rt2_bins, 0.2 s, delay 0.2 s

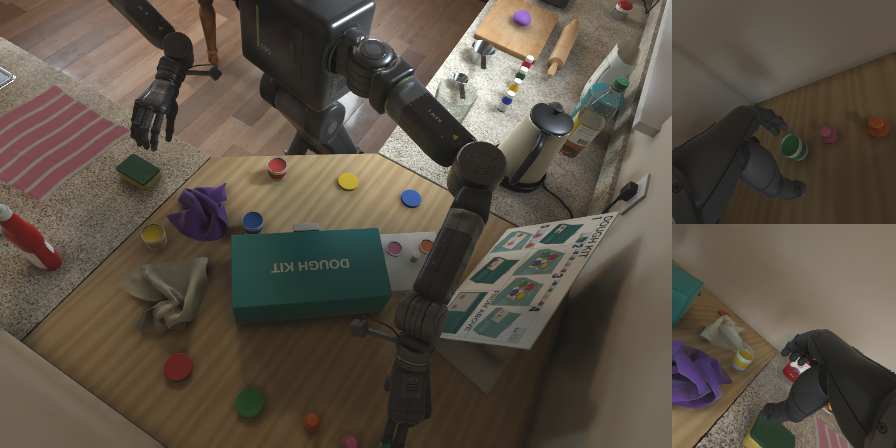R 378 -76 153, 48 28 -83, 72 42 56, 72, tips 15 3 124, 21 91 125, 4 91 125, -12 91 122, -28 92 108. L 459 707 121, 7 6 -100, -77 -63 -9, 78, tips 15 0 124, 24 -93 125, 7 -93 126, -10 -40 66, -22 -39 59. Base. Camera 696 642 988, -46 -27 -85, -67 74 12

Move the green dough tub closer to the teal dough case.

0 128 128 128 128 128 128 62 128 128 128 128 128 128 128 128 128 128 128 128 128 128 128 134 139 113 128 128 130 49 128 128 128 128 128 128 128 128 128 128 128 128 128 128 128 128 128 128
